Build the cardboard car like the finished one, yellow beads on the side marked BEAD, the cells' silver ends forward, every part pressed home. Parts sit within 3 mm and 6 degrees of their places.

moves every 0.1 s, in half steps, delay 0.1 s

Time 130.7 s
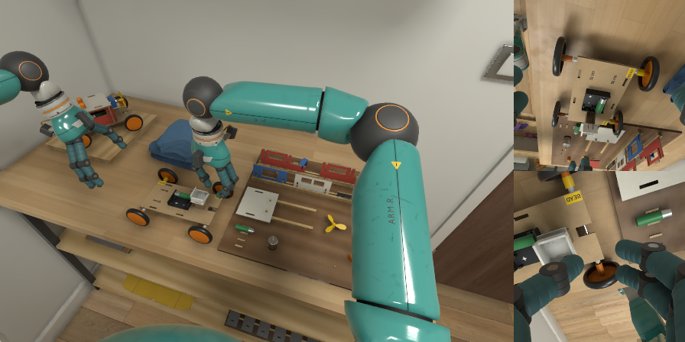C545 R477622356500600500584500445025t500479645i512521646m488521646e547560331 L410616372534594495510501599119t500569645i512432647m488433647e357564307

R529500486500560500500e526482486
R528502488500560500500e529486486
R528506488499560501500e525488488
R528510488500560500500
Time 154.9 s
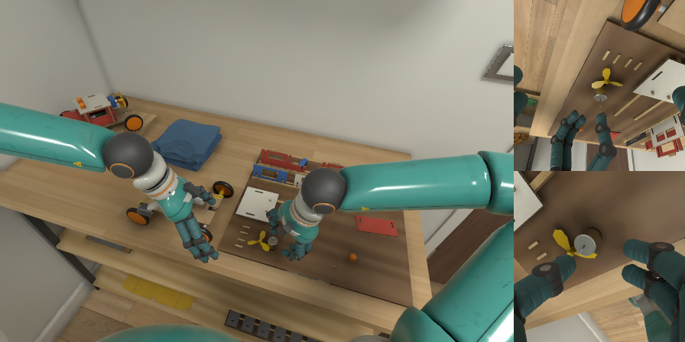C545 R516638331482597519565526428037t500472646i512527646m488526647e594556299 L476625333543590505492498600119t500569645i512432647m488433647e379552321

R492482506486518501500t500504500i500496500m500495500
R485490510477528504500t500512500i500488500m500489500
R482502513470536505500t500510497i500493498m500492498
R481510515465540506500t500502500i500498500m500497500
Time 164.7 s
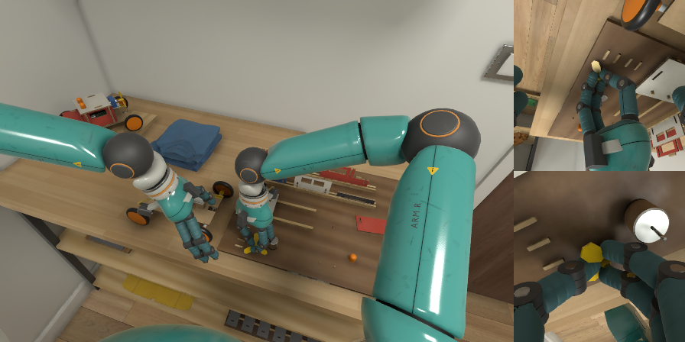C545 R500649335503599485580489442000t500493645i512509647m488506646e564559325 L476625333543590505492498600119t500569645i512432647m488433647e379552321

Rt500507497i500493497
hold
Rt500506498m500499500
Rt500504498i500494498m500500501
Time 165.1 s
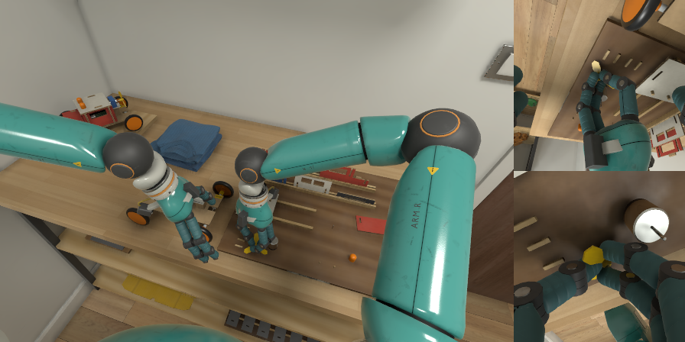C545 R500649335503599485580489442000t500493645i512508646m488505645e564559325 L476625333543590505492498600119t500569645i512432647m488433647e379552321

R500498500
R500492500
R500484500
R500478500494502503500
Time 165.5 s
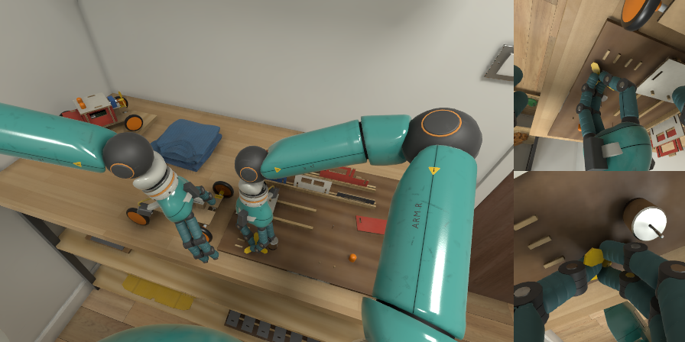C545 R500648335503599485580489442000t500493645i512508646m488505646e564559325 L476625333543590505492498600119t500569645i512432647m488433647e379553321

R500474503487504505500
R502470504481506509500
R503468503474508514500
R507470504471510517500
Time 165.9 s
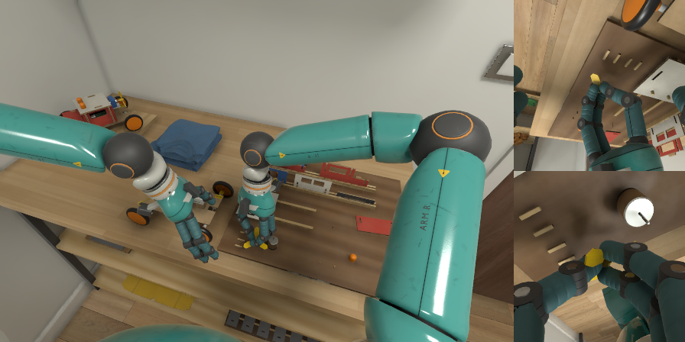C545 R500642335497597475579486440000t500493644i512508646m488505646e566559324 L476625333543590505492498600119t500569645i512432647m488433647e379552321

R512476505469510515500
R522484509471510514500e523520496
R530492512472508515500
R533496511474508514500
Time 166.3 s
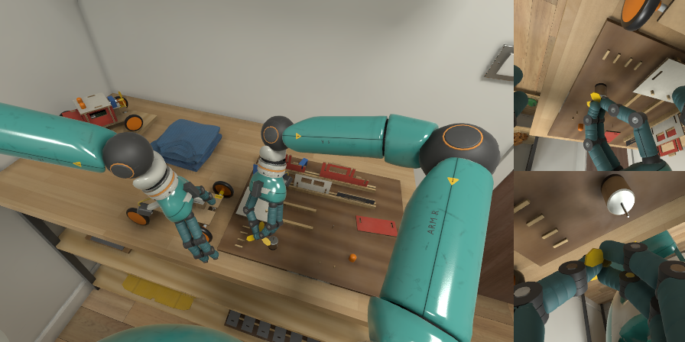C545 R503637337484588455576482438000t500493644i512508646m488505646e572563323 L476625333543590505492498600119t500569645i512432647m488433647e379552320

R533498511472510512500
R533496511472510512500
R530496512475508512500
R519498506485504508500
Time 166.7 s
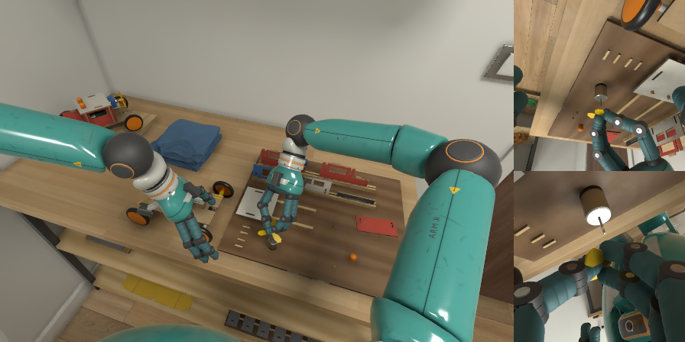C545 R510636339472575440574476437000t500493644i512508646m488505646e577570323 L476625333543590505492498600119t500569645i512432647m488433647e379552321

R506500503494502503500
hold
hold
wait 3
R499502499
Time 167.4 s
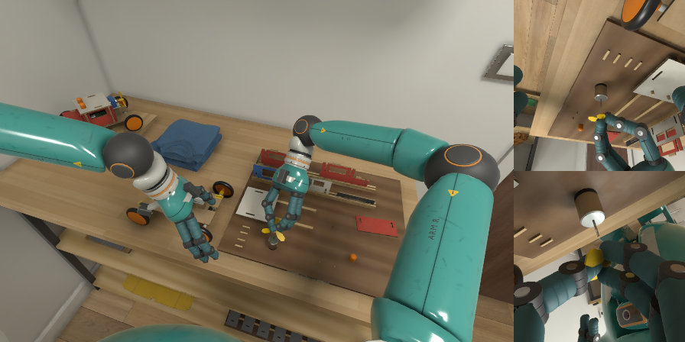C545 R511636339469571437573475437000t500493644i512508646m488505646e578572323 L476625333543590505492498600119t500569645i512432647m488433647e379552321

hold
hold
hold
R500502500491500492500
R499506501485500484500
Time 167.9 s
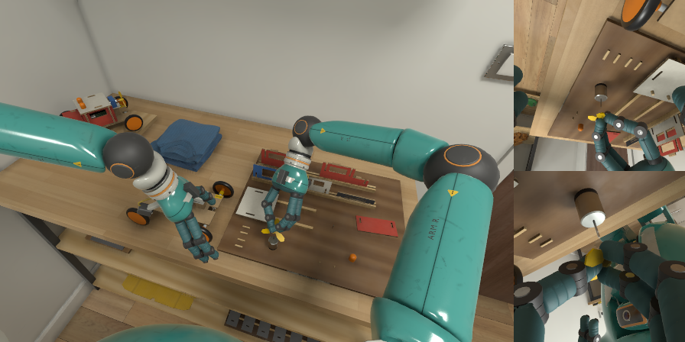C545 R511636339470571437573475437000t500493644i512508646m488505646e578573323 L476625333543590505492498600119t500569645i512432647m488433647e379552321

R499508501482502481500t500503499m500499499
R499506501482502481500
R500506500484502479500
R497506500484500479500
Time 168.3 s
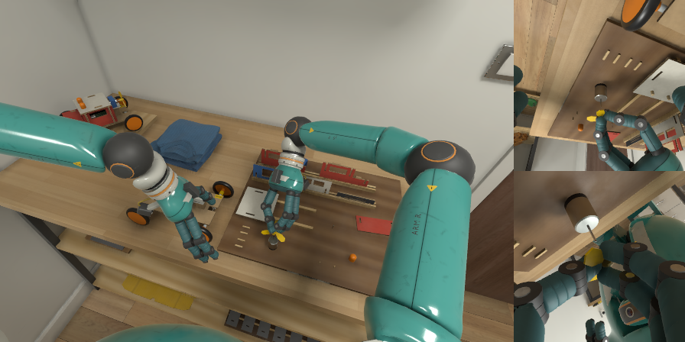C545 R511637339478566428568458440000t500493645i512508646m488505646e571574327 L476625333543590505492498600119t500569645i512432647m488433647e379552321

R497504500490500488500
R500502500
hold
hold
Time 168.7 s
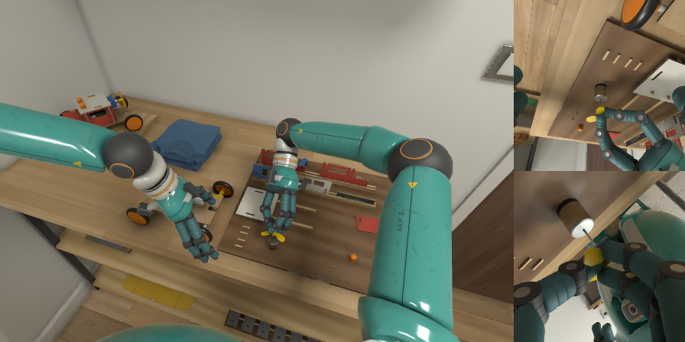C545 R511638339484562424564447444000t500493645i512508646m488505645e566576330 L476625333543590505492498600119t500569645i512432647m488433647e379552321

R500504500503500500500
R500510500504500498500
R500510500e497496500
R500510500e497498500
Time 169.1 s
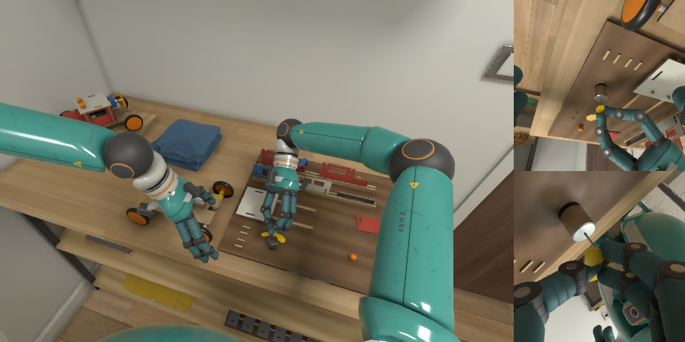C545 R511639339484564425563448443000t500493645i512508646m488505645e567576330 L476625333543590505492498600119t500569645i512432647m488433647e379552321

R499508501e496500502
R500508500
R500504500
hold
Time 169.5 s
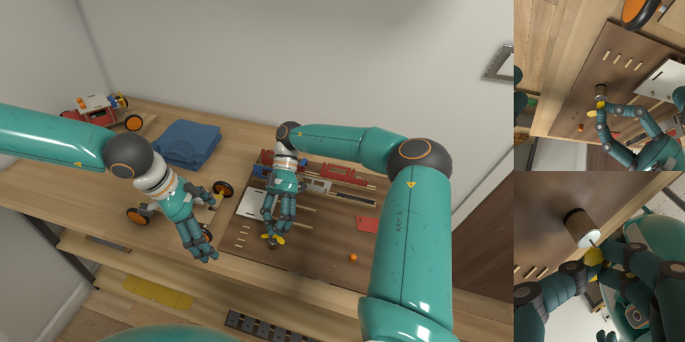C545 R511641339484564425563448443000t500493645i512508646m488505645e566575330 L476625333543590505492498600119t500569645i512432647m488433647e379552321

hold
Ri500493497
Rt500503499i500495498m500500501
Rt500501500i500498499m500500501
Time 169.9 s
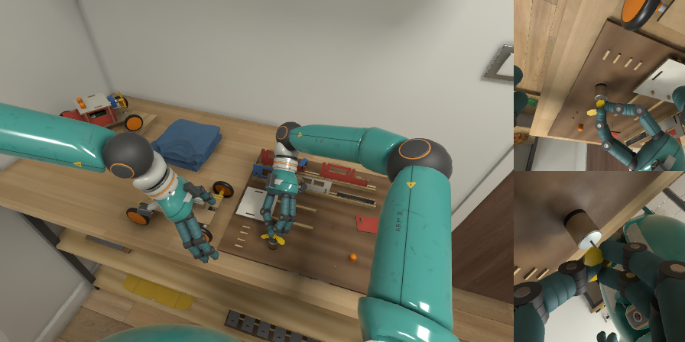C545 R511641339484564425563448443000t500493645i512508646m488505646e566576330 L476625333543590505492498600119t500569645i512432647m488433647e379552321

Rt500499500i500501500m500501500
Rt500498500i500502500m500503500
Rt500497500i500503500m500504500
Rt500496500i500504500m500505500
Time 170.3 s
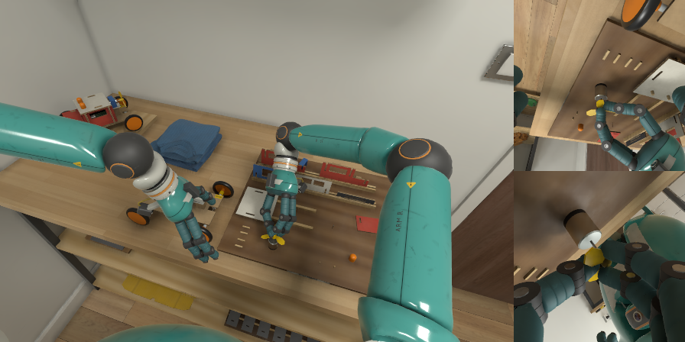C545 R511641339484564425563448443000t500491645i512510646m488506646e566576330 L476625333543590505492498600119t500569645i512432647m488433647e379552321

Rt500494500i500507500m500509500
Rt500494500i500507500m500509500
Ri500506500m500509501
Ri500504500m500507501
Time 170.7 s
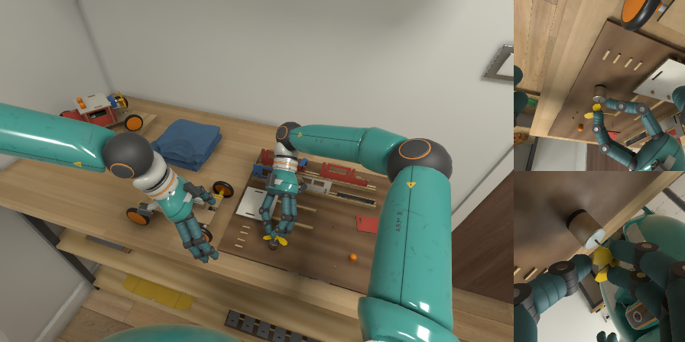C545 R511641339484564425563448443014t500485645i512517646m488514646e566576330 L476625333543590505492498600119t500569645i512432647m488433647e379552321

hold
Rm500503501
Ri500498500m500501501
Ri500497500m500500501
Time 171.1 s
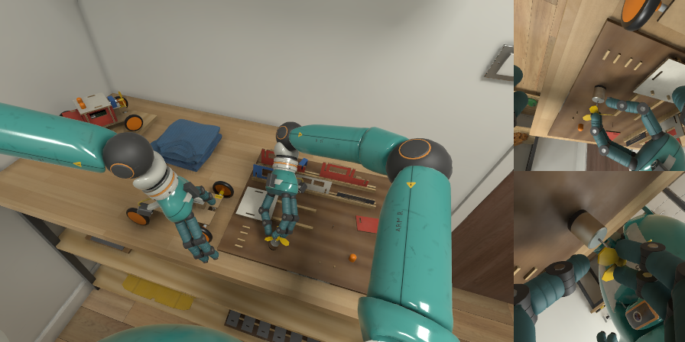C545 R511641339484564425563448443019t500484645i512521647m488519646e566576330 L476625333543590505492498600119t500569645i512432647m488433647e379552321

hold
Ri500496499m500499500
Rm500499500
Rm500499500
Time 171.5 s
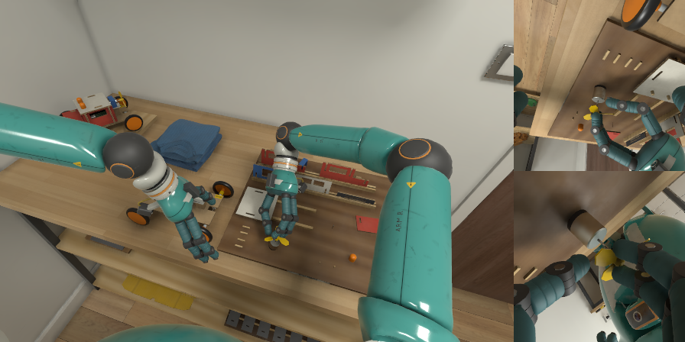C545 R511641339484564425563448443017t500484645i512518647m488517647e566576330 L476625333543590505492498600119t500569645i512432647m488433647e379552321

Ri500497500
Rm500499500
hold
R497502503
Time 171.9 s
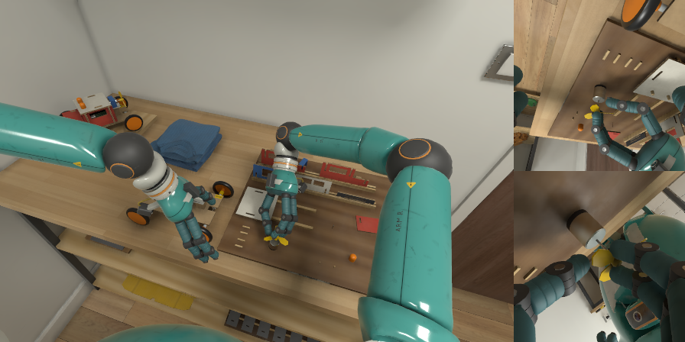C545 R511641339484564425563448443015t500484645i512516647m488515646e566576330 L476625333543590505492498600119t500569645i512432647m488433647e379552321

R496502504
R496502504m500501501
R496502504
R496504504
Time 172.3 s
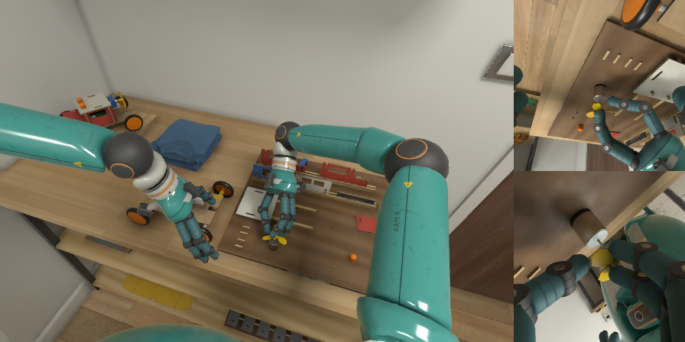C545 R511641340484564425563448443015t500483645i512516647m488515647e565576331 L476625333543590505492498600119t500569645i512432647m488433647e379552321

hold
R499502501m500501500
Ri500500499
hold
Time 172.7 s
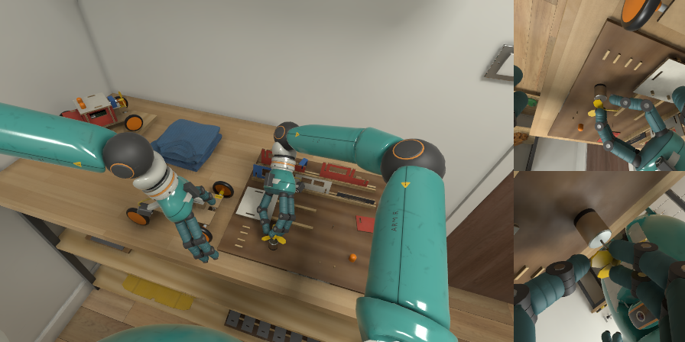C545 R510642341484564425563448443015t500483645i512516647m488515647e564577331 L476625333543590505492498600119t500569645i512432647m488433647e379552321

hold
Ri500501500
hold
R501498501i500500501
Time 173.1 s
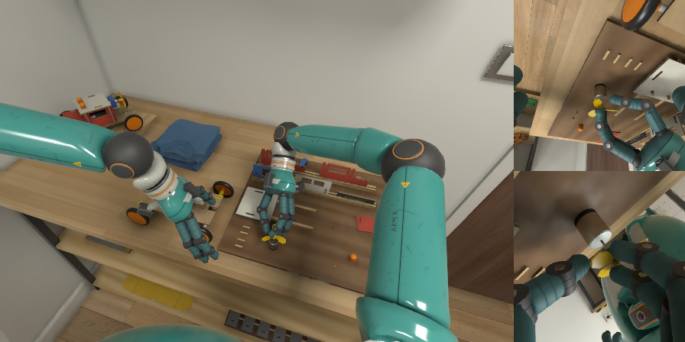C545 R510642341484564425563448443016t500483645i512516646m488516647e564577331 L476625333543590505492498600119t500569645i512432647m488433647e379552321

R501494501i500500501
R501490501m500500499
R501490501
R501494501
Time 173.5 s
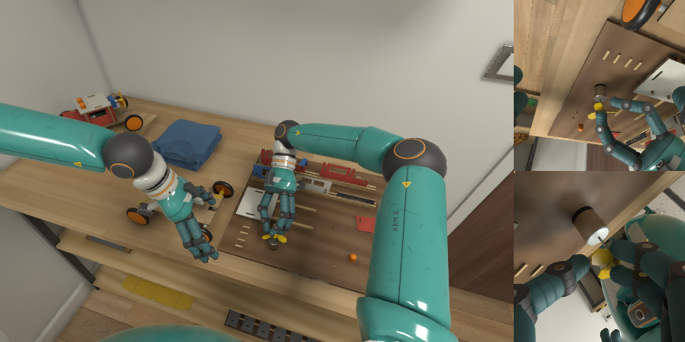C545 R511641341484564425563448443016t500483645i512516647m488516647e564576331 L476625333543590505492498600119t500569645i512432647m488433647e379552321

R500496500
hold
hold
hold
R500504500
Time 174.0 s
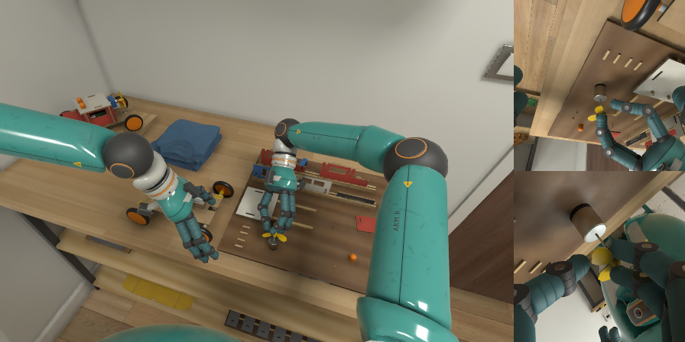C545 R511640341484564425563448443016t500483645i512516647m488516646e565576331 L476625333543590505492498600119t500569645i512432647m488433647e379552321

R501506499
R500508500m500500501
R500506500
R497506500i500500499
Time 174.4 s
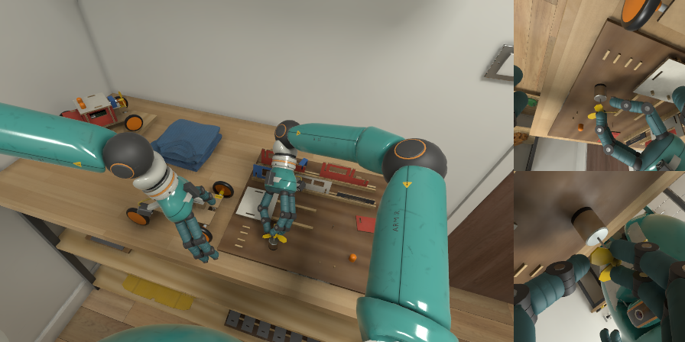C545 R511641341484564425563448443016t500483645i512517647m488516647e565576331 L476625333543590505492498600119t500569645i512432647m488433647e379552321

R497506500
hold
hold
hold
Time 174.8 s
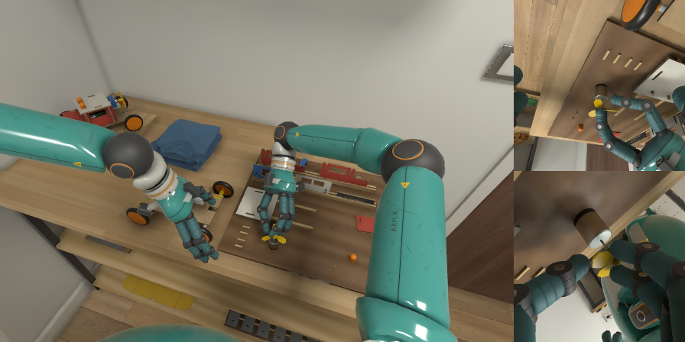C545 R510642341484564425563448443016t500483645i512516646m488516647e564577331 L476625333543590505492498600119t500569645i512432647m488433647e379552321

hold
R500502500501500499500
R500502500503500494500m500499499
R500500500504500490500i500500501
R499498499507500487500
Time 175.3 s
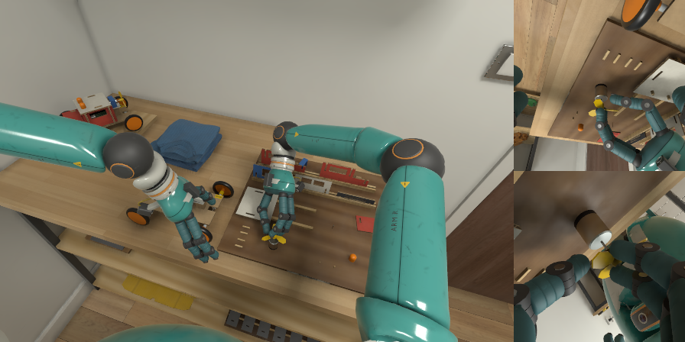C545 R510642341486565426562447442015t500483645i512516646m488516647e564576331 L476625333543590505492498600119t500569645i512432647m488433647e379552321

R499500499508500483500
R500500500509500481500
R500498500511500480500i500501500
R499498499509500478500
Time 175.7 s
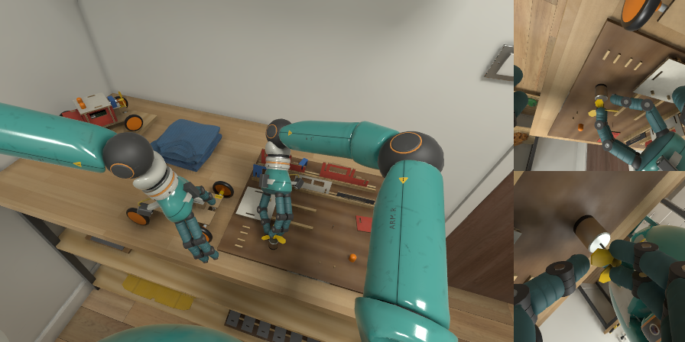C545 R510642341495571430555444438015t500483645i512516647m488516646e562573331 L476625333543590505492498600119t500569645i512432647m488433647e379552321

R499498499508500480500m500499500
R500496500505500488500
R500494500
R500492500
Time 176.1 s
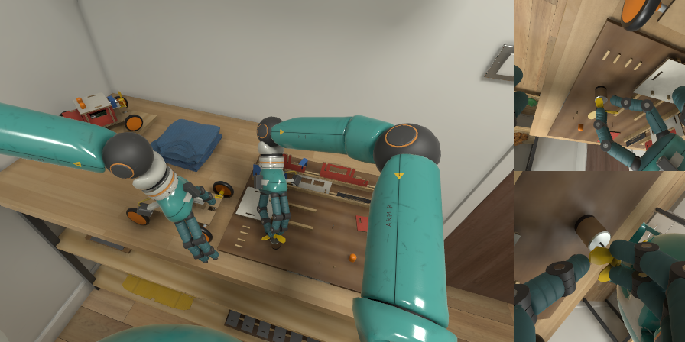C545 R510642341503575434548441435015t500483645i512516647m488515646e559569331 L476625333543590505492498600119t500569645i512432647m488433647e379552321

R500490500500500500500m500500501
hold
Ri500499500
hold
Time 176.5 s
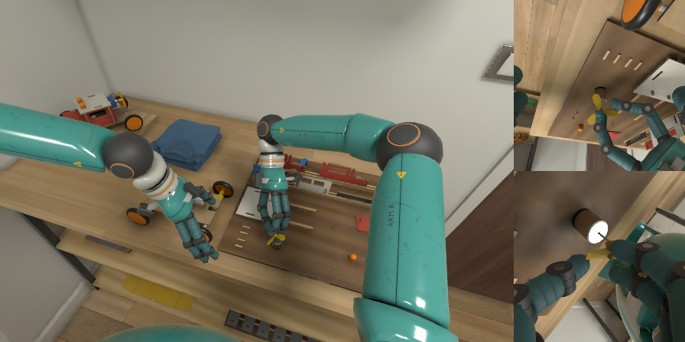C545 R511640341503575434548441435016t500483645i512517647m488515647e559569331 L476625333543590505492498600119t500569645i512432647m488433647e379552321

hold
Ri500499500
Rm500500499
hold
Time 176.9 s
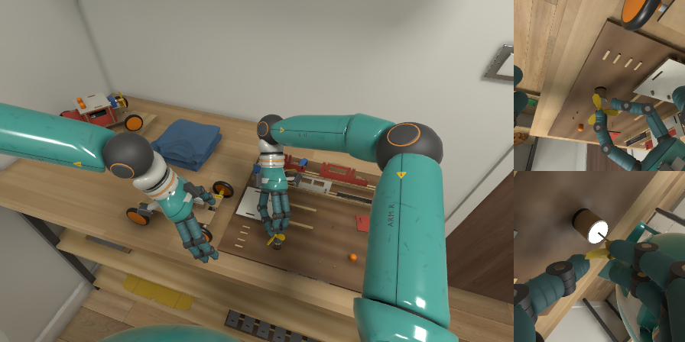C545 R511640341503575434548441435015t500483645i512516647m488515647e559569331 L476625333543590505492498600119t500569645i512432647m488433647e379552321

hold
R499502499496494496500
R497504497491488492500
R496506496488484489500
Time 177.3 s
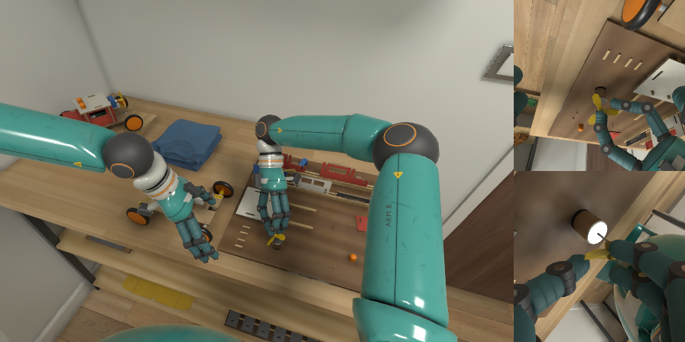C545 R510640341507573432549439438015t500483645i512516647m488515646e558569331 L476625333543590505492498600119t500569645i512432647m488433647e379552321

R497506497485480489500
R498506496484480488500
R497506494485480486500
R497504494488484489500e455510510
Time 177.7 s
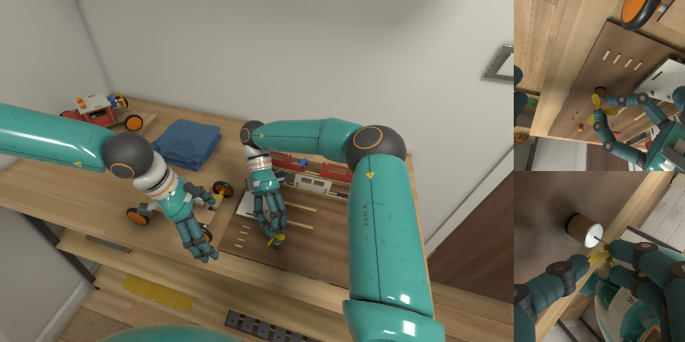C545 R510641340522565427551428452015t500483645i512516647m488515646e549573335 L476625333543590505492498600119t500569645i512432647m488433647e379552321

R498504496491488492500t500502500i500497500m500498500
R500500497496492496500t500502499i500498499m500499500
R503500497t500505498i500495498m500496499
R504498498500500500500m500497499
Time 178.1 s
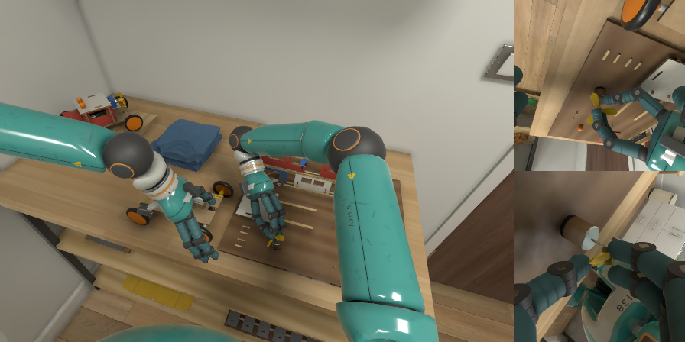C545 R510642339532559426551423461012t500485645i512514646m488514646e542575336 L476625333543590505492498600119t500569645i512432647m488433647e379552321

R503496500t500504499i500496499m500497499
Rt500502500i500498500
Rt500502500i500498500m500498500
Rt500503499i500498499m500497499
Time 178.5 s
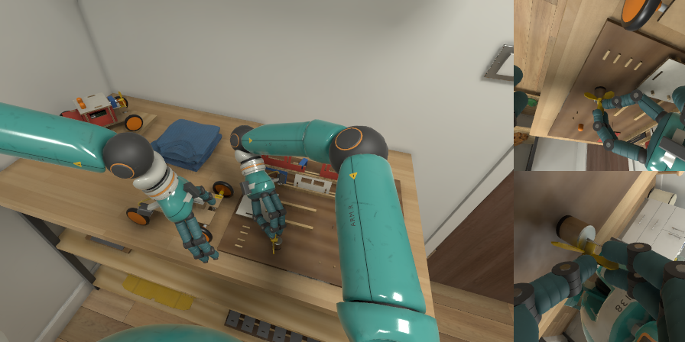C545 R511641339531559426551423461004t500489644i512510645m488511645e542574336 L476625333543590505492498600119t500569645i512432647m488433647e379552321

Rt500503499i500497499
Ri500498500
R499500499t500501500m500499500
R497500500t500500501i500501501m500500501
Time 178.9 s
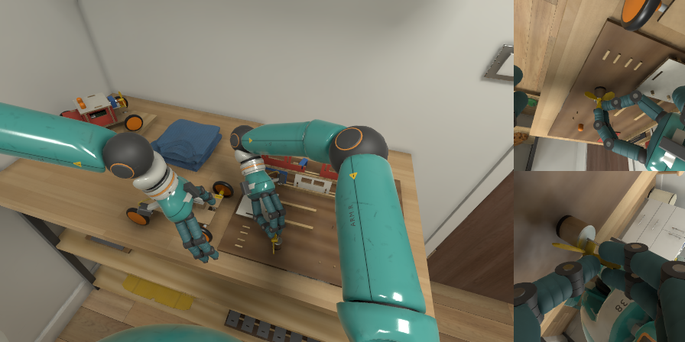C545 R511641339531559426551423461000t500492643i512508645m488508644e542574336 L476625333543590505492498600119t500569645i512432647m488433647e379552321

R496498502t500498501i500502501m500501501
R494498500t500494503i500505502m500504502
hold
Rt500496501i500503501
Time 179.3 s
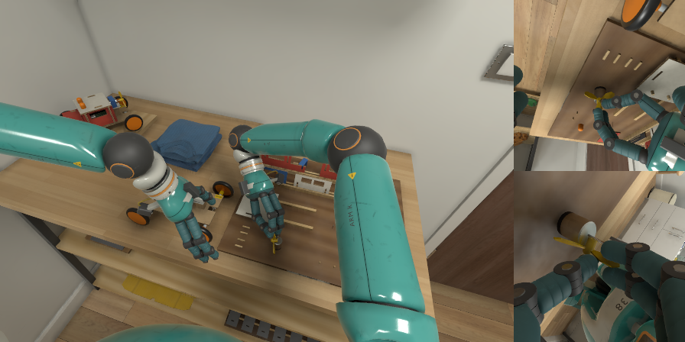C545 R510641339531559426551423461005t500489645i512510646m488510646e542574336 L476625333543590505492498600119t500569645i512432647m488433647e379552321

hold
hold
hold
R499498501
R497498500
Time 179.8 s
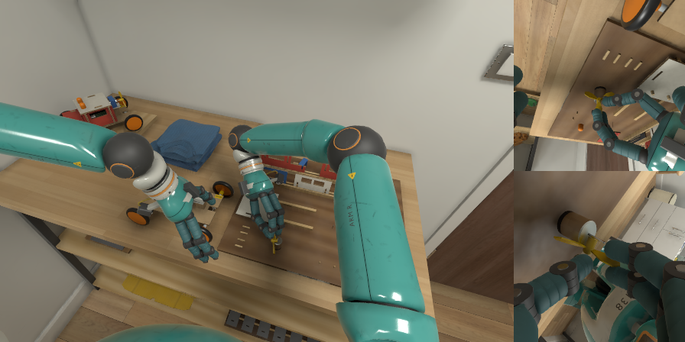C545 R510641339531559426551423461009t500486645i512512647m488512647e542574336 L476625333543590505492498600119t500569645i512432647m488433647e379552321

R496498499
hold
hold
hold
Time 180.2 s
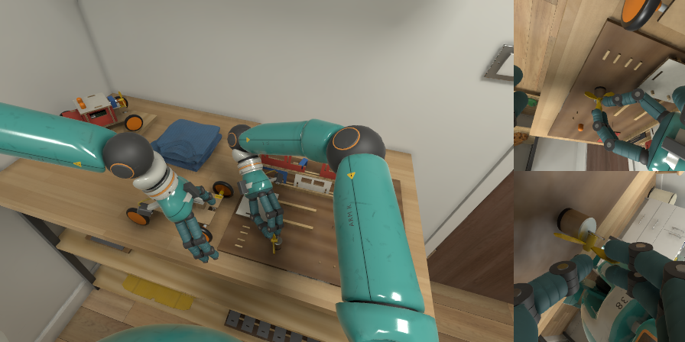C545 R509640339531559426551423461009t500486645i512512647m488512647e541574336 L476625333543590505492498600119t500569645i512432647m488433647e379552321

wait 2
Lm500499500
Lt500502501i500498500m500497500
Lt500504501i500496500m500496500
Lt500505500i500495500m500495500
hold
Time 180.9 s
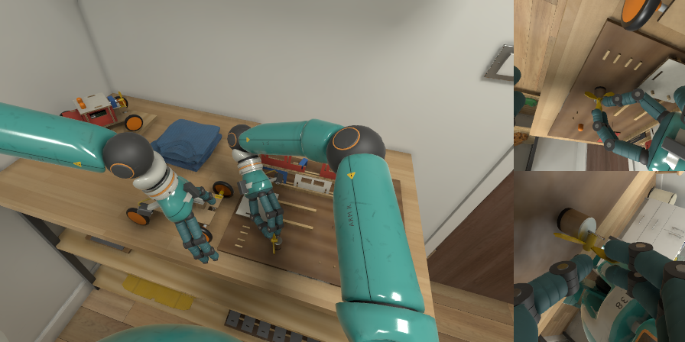C545 R509640339531559426551423461009t500486645i512512647m488512647e541574336 L476625333543590505492498600125t500571646i512430647m488430647e379552321

hold
Lt500501500
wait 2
R500490500 L508502500510514504500t500491500i500508500m500508500
R499478499 L517506499519528506500t500488500i500512500m500512500
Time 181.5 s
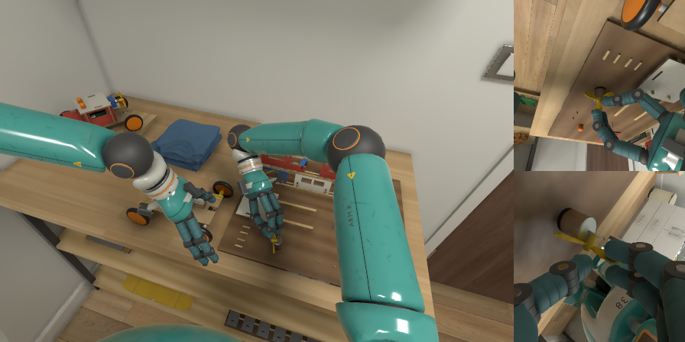C545 R509640339531559426551423461009t500486645i512512647m488512647e541574336 L476625333543590506493497600126t500575646i512427647m488427647e379552321

R500470497 L520506499523532508500t500489500i500511500m500511500
R501466499t500496500i500505500m500505500 L518506498524532506500t500492499i500510499m500510499
R509468503505504507500t500488500i500513500m500513500 L518504498526532508500t500493500i500511500m500510500
R520474505511510518500t500480500i500520500m500520500 L520504499524532509500t500494500i500511500m500511500
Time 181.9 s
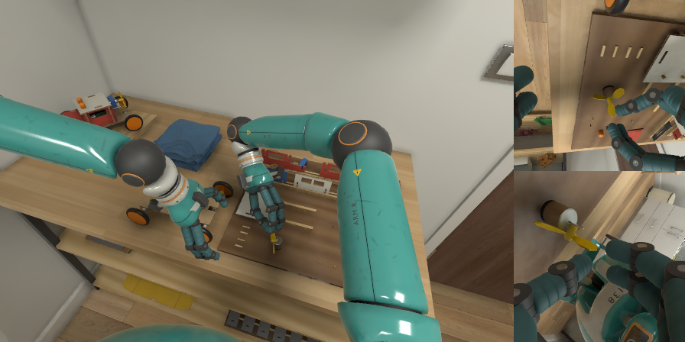C545 R509634338531560426551424460014t500484645i512515647m488515647e542571335 L480627333540591511518480596101t500560646i512442647m488442647e384551323

R537492513518516533500t500475500i500525500m500525500 L520504499523534508500t500494500i500512500m500511500
R550508519526520543500t500474500i500527500m500527500 L520506499523534508500t500493500i500511500m500511500
R555514521529522546500t500479500i500522500m500522500 L518508498523532508500t500492500i500512500m500511500e528490505
R556516519529522548500 L518506498523532508500t500492500i500512500m500511500e528486502
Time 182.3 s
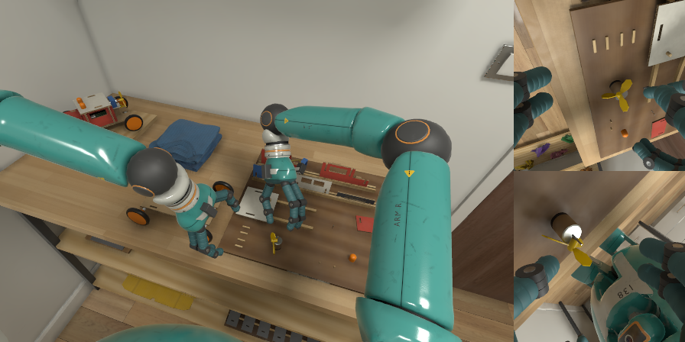C545 R517633342504575434562446443072t500455646i512544647m488544647e560566330 L484628333538591517543466584080t500553646i512456647m488455647e390550325

R556516519529522548500i500506499 L518506498523532508500t500492500i500512500m500512500
R555516521529524548500e607514422 L518506498523532508500t500491500i500512500m500512500
R556518519529524548500e596520420 L517506499523532508500t500491500i500512500m500512500
R552516518527522544500e581526425 L517506499523532508500t500489500i500513500m500513500
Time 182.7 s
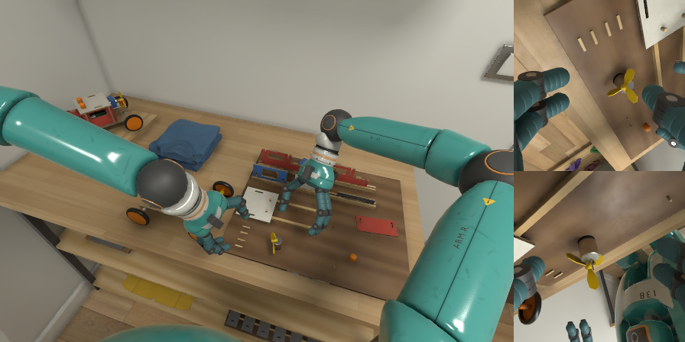C545 R528637347465582454563484424089t500446646i512553647m488552647e586568315 L488629333538589524563456564055t500542646i512470647m488469647e396548326

R533510511517514526500e545518454 L518506498523532508500t500488500i500511500m500513500
R512506505506504508500e513502483 L518506498523532508500t500488500i500506500m500506500
R499500501e500500500 L516506501524532506500t500487500i500504500m500505500
L517506499524534506500i500501500m500502500
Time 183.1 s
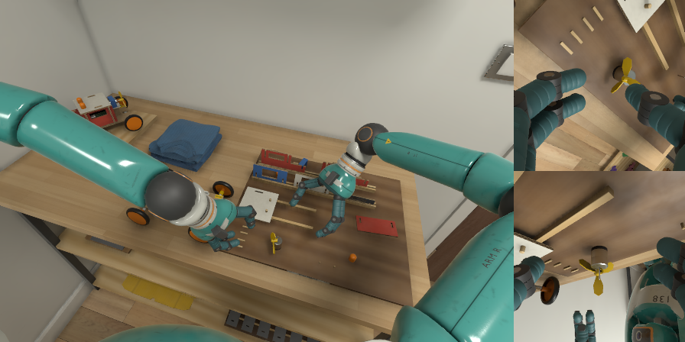C545 R533639349448579466558503418090t500446646i512553647m488553647e597572305 L492630332540587530578451538029t500528646i512482647m488481647e402547327

L518506498524534509500t500494498i500507498m500507498
L518508498524532509500t500496500i500501500m500501500
L517506499523532508500t500493498i500505498m500504498e521496501
L515506498523532508500t500486495i500509496m500509496e520494499
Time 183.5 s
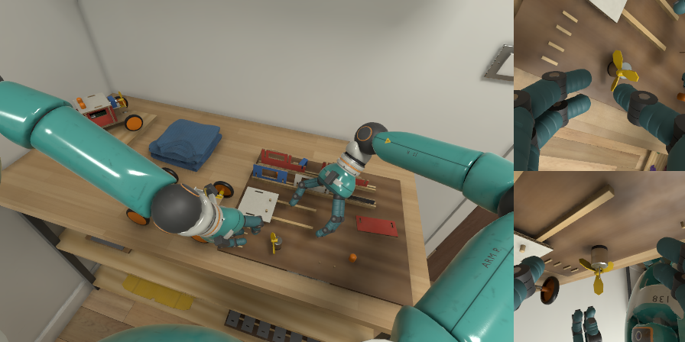C545 R533638349449579466558502418090t500446646i512553647m488553647e596572305 L497632332543583535587452508017t500519645i512486646m488485646e406547328

L517506499523532508500t500499500i500498500m500498500e518496501
L518506498523532508500t500504502i500495502m500495502e520500502
L517506499523532508500e517500502
L517506499523532508500i500497501e517500502
